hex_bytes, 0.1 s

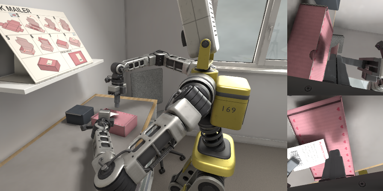R -146 412 886, -5 99 -10, 42 11 90, 0. L -184 425 790, -7 17 98, 8 -98 17, 0. Base. Camera 543, 0 37 93, 100 -1 0

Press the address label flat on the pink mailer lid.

801807837800800800FFF7C17F286A800800800FFF800800800
